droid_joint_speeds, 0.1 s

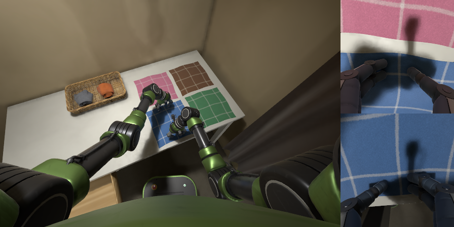R joints -15 1 85 39 -90 83, 425 -59 816, 1 0 -100, 34 -94 1, 35, tips 0 -26 145, 12 26 146, -12 26 146. L joints -15 31 42 40 -54 106, 627 10 817, 0 0 -100, 34 -94 0, 36, tips 0 27 145, 12 -26 146, -12 -26 146. Torso joints 738. Base. Head -3 62. Camera 95 -4 1724, 47 -2 -88, -5 -100 0

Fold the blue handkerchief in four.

[0.00, 0.00, 0.00, 0.00, 0.00, 0.00, 0.72, 0.000, 0.032, -0.001, 0.000, -0.017, 0.002, 0.000, -0.022, 0.001, 0.00, -0.01, 0.03, -0.01, -0.02, 0.02, 0.72, 0.000, -0.024, -0.009, 0.000, 0.019, -0.006, 0.000, 0.022, -0.007, 0.000, 0.000, 0.000, 0.00, 0.00, 0.00]
